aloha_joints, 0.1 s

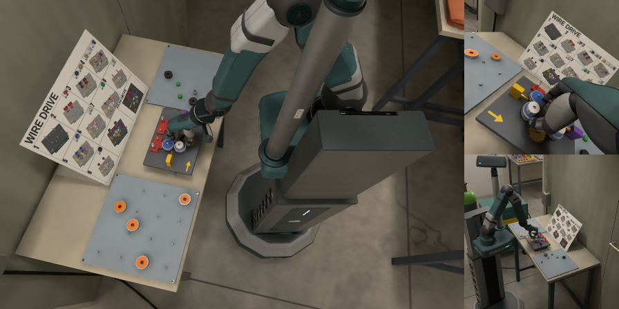R joints -89 29 136 -23 15, 46 448 956, -15 4 -99, 22 97 0, 14, tips 16 26 124, 15 68 125, 6 44 74. Torso joints 728. Base. Camera -375 330 1827, 39 -5 -92, -2 -100 5
[-1.551, 0.504, 2.368, -0.394, 0.260, 0.15, 0.016, 0.026, 0.124, 0.015, 0.068, 0.125, 0.006, 0.044, 0.074, 0.728, 0.000, 0.000, 0.000]

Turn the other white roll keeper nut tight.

[-1.547, 0.506, 2.359, -0.390, 0.258, 0.14, 0.016, 0.026, 0.124, 0.015, 0.066, 0.125, 0.006, 0.044, 0.074, 0.728, 0.000, 0.000, 0.000]
